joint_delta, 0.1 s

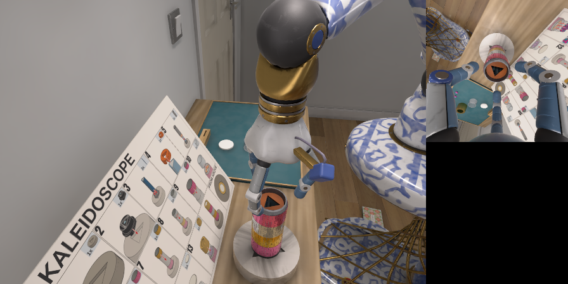R joints -57 36 17 68 -10 77 45, 274 506 1021, 0 1 -100, 88 48 0, 72, tips 0 -44 146, 38 22 146, -38 22 146. Torso joints 498. Base. Camera 158 806 1364, 49 -63 -61, -81 -58 -5

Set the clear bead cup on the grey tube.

R506491500499502510493497t500502500i498499500m502499500 B500500500
